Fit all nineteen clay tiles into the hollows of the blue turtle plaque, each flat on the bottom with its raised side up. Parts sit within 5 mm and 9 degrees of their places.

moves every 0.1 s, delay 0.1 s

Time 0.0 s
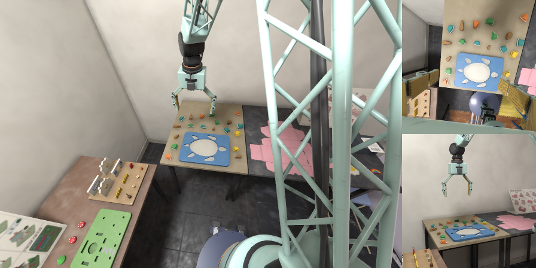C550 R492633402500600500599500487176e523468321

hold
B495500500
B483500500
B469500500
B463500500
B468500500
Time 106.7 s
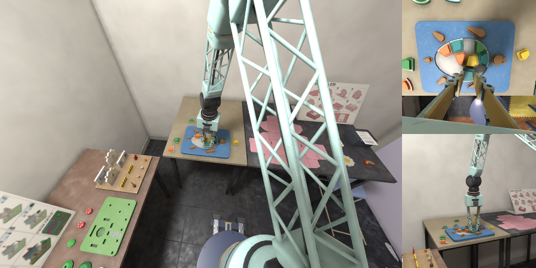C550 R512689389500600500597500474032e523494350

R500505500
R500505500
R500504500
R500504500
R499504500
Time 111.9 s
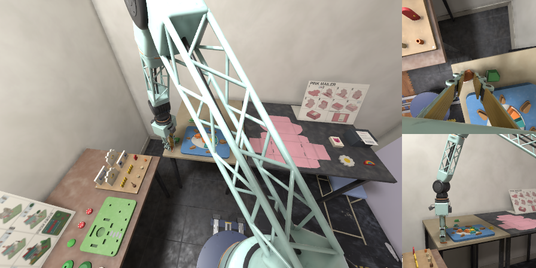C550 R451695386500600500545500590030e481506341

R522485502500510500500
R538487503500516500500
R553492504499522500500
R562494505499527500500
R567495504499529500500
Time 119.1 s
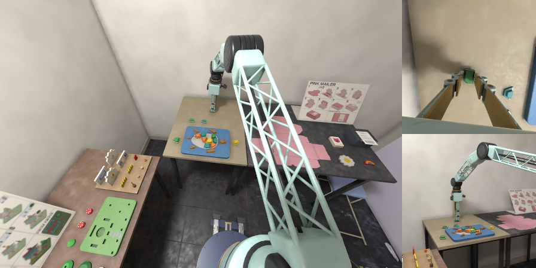C550 R528695487500600500475500403037e539552386

hold
hold
hold
R500499500
R500495500
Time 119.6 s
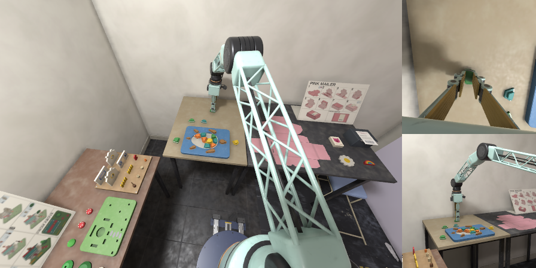C550 R528697487500600500476500403024e539554386

R500489499
R499485497500499500500
R498484492500495500500
R496485481500487500500
R495487469500479500500
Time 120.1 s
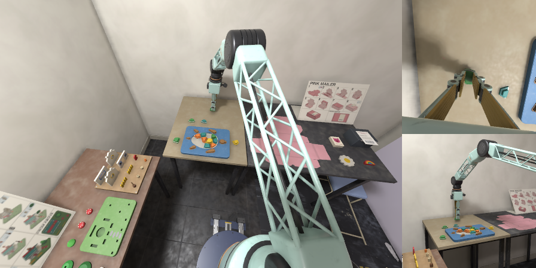C550 R527691485500600500481500402023e539548384

R493490456499471500500
R491492448499466500500
R490494443499463499500
R490495442498462499500
R490496443498462499500
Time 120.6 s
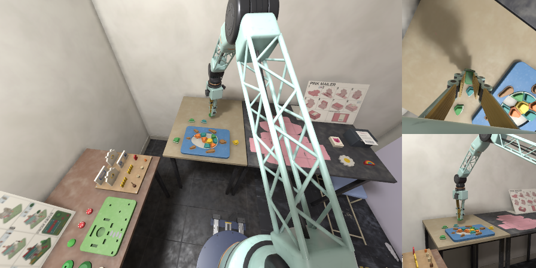C550 R523687460500600502537502407023e536525374

R490496443497462500500
R490499442497462500500
R491502444497463499500
R491505446497465499500
R491505451497468499500
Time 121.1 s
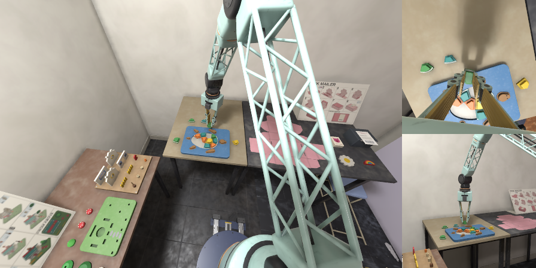C550 R518687431500600503587501451023e532507362

R494506461497474500500
R496505471497481500500
R498504483497488500500
R498502492498494500500
hold
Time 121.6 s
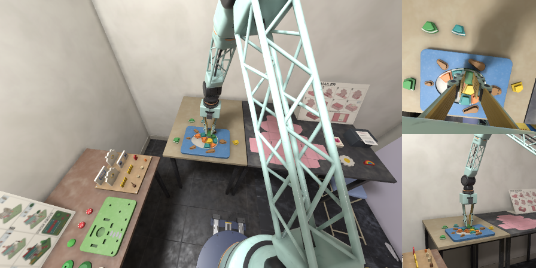C550 R516689415500600501599500485023e528501357

R500500500498500500500
hold
hold
R500501500
R500503500
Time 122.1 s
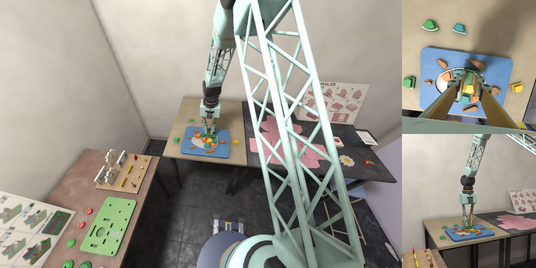C550 R516689415500600500599500487023e528502358

R500505500500499500500
R500505500
R500505500
R500505500
R500505500501500500500
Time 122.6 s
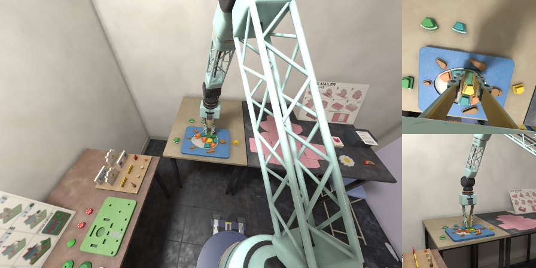C550 R516691415500600499599500488023e528503359

R500504500
R500503500
R500504500
R500504500
R500503500
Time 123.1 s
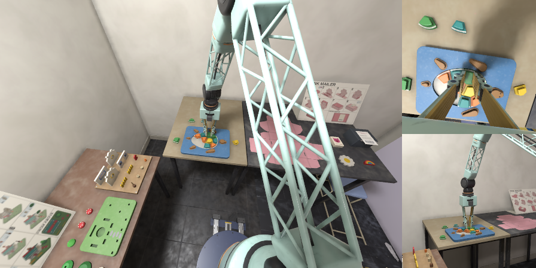C550 R516694415500600500599500488023e528505360

R500502500500500500503
hold
hold
hold
hold
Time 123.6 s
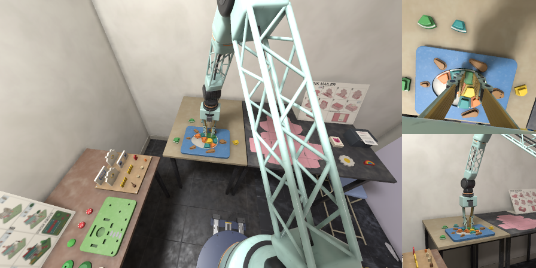C550 R516694415500600500599500488027e527505360

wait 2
R500496500
R500491500
R500486500
R500485500500500500523
R498487500500501500500
R493490499499504500500
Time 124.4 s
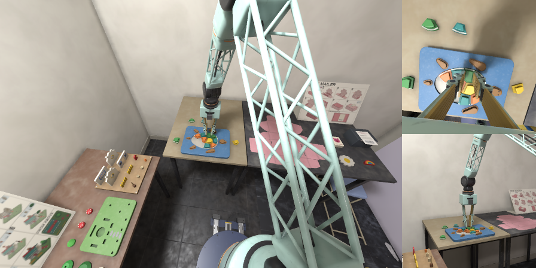C550 R516689415500600501599500488027e528502358

R481495497499511500500
R469498495500518500500
R457501492500524500500
R449502491500529500500
R445503491500531500500
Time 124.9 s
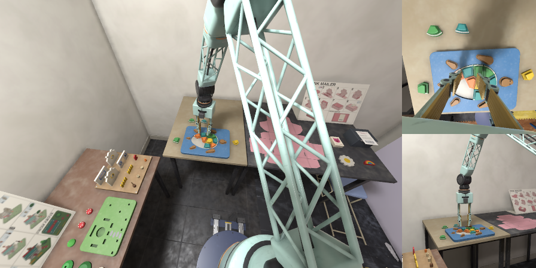C550 R504687413500600500594500465050e520500355

R444504491500532500500
R444504491500532501500
R444505490500532502500
R447505490500530502500
R452506491500528502500
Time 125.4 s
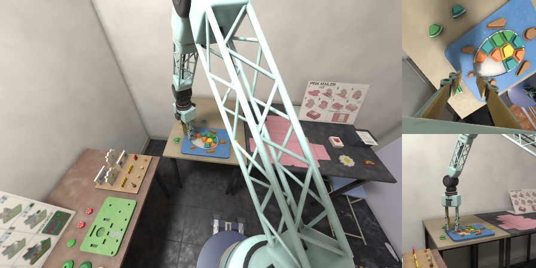C550 R475689407501600500559499419050e501504350

R461506494500522501500
R472505496500516501500
R483503497500509502500
R493502499501505502500
R498501500
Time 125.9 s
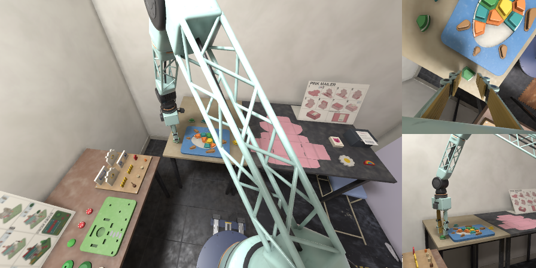C550 R457691404501600500527499404050e489509348

R499500500500500501500
hold
hold
R500505500
R500509500
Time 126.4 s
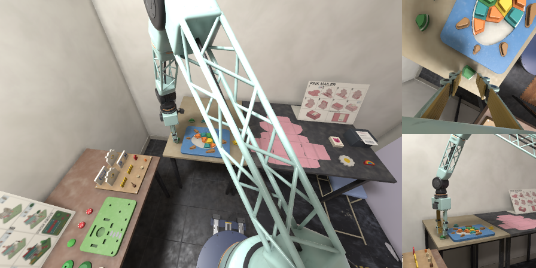C550 R456691404500600500526500403050e489508348

R500512501
R500511501
R500508500
R500506499
hold
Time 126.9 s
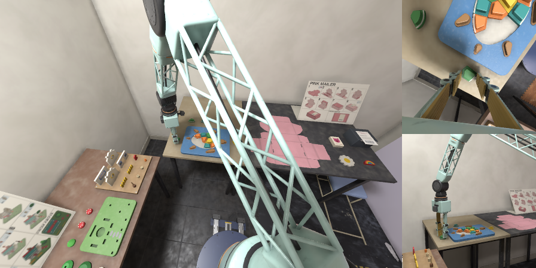C550 R456696404500600500526500403050e488512350

hold
hold
R500499500500500500483
hold
hold
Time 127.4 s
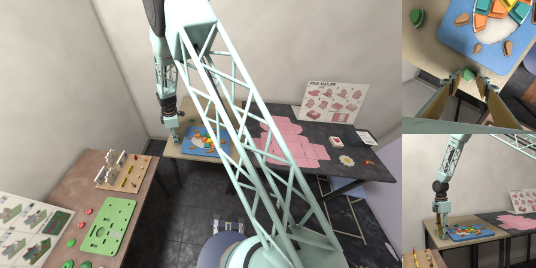C550 R456697404500600500526500403050e487512350

hold
hold
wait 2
R500495500
R501489500
R503485499
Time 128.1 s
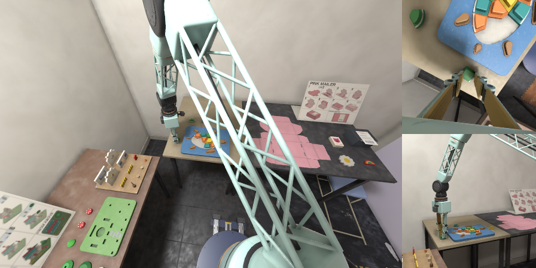C550 R456696404500600500526500403035e488512349

R507485498
R517486496
R529487492
R541491489
R548493486
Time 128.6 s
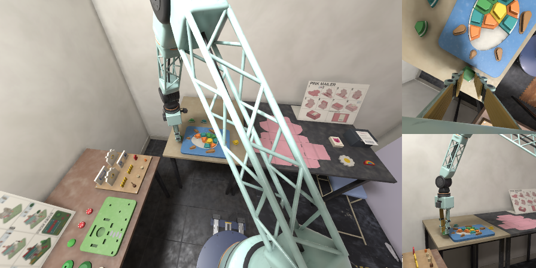C550 R463689402500600501526501403035e493504347

R551495485
R551497485
R549500486
R545503487499501498500
R535505490
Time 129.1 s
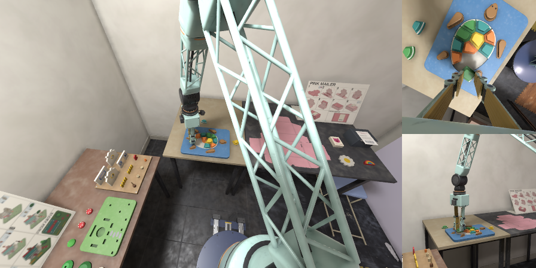C550 R488687395499600501526501403035e509496347

R526505493
R515504496
R507502498
R502501499
hold
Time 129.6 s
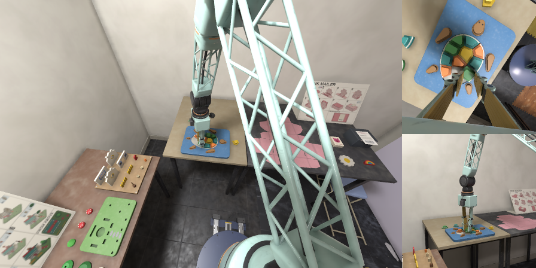C550 R501689392500600500525500403035e516495349

hold
hold
R500501500
R500503501
R500505501
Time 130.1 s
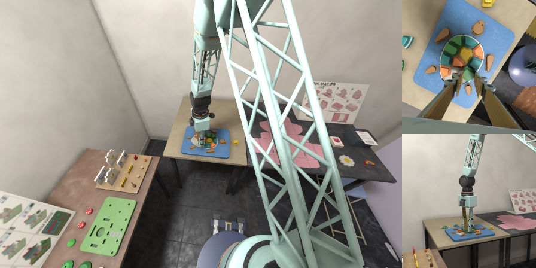C550 R501689392500600500525500403035e515495349

R500505500
R500505500
R500504500
R500504500
R500504500
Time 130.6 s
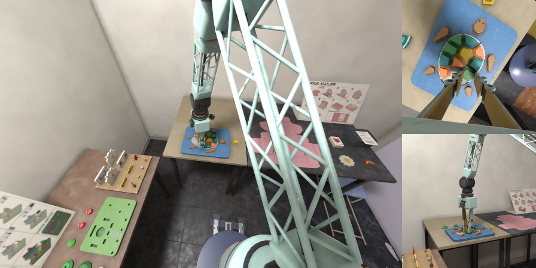C550 R501692392500600500525500403035e515497350

R500505500
R500505500
R500504500
hold
R500502500500500500510
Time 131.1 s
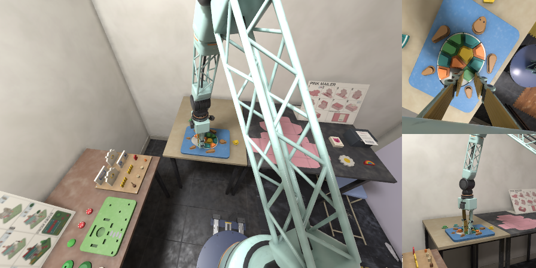C550 R501694392500600500525500403035e514499352

R500501500500500500508
hold
hold
hold
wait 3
R500495500
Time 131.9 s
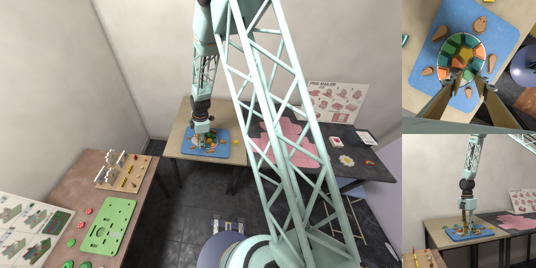C550 R501694392500600500525500403044e514499352

R500490500
R500486500
R500486500500500500487
R500487503
R500490507500502500500
